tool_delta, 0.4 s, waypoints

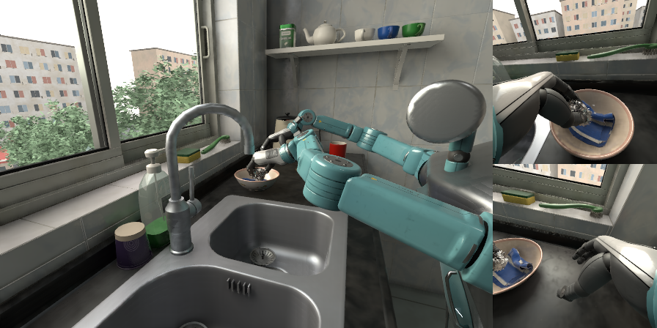R 102 268 1023, -28 85 -45, -85 0 52, 68, tips 15 5 125, 21 88 125, 4 88 125. L 35 276 851, -25 77 59, 97 19 16, 17, tips 15 -25 125, 21 -57 125, 4 -58 126. Camera 349, -1 28 96, 100 2 0

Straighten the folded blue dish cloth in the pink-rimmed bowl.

R493500498501503499501t500500500i500500500m500500500 L498506532501499501485t500496499i500501500m500502498
